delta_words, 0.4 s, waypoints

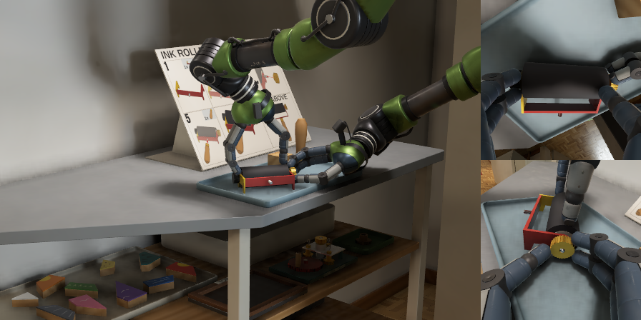R 123 444 1639, -93 29 -21, -28 -25 93, 22, tips 0 -20 144, 12 20 146, -12 19 147. L 43 415 1623, 13 99 3, 96 -13 25, 86, tips 0 52 146, 12 -51 147, -12 -51 147. Base. Camera 473, 0 25 97, 100 -1 0

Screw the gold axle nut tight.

R left 1 down 1 away 1 tipaway 0 close 4t500501501i500497501m500495500 L right 3 down 10 near 1 tipaway 1 cw 1 tipright 2 open 3t500500500i500494500m500500501 B500500500
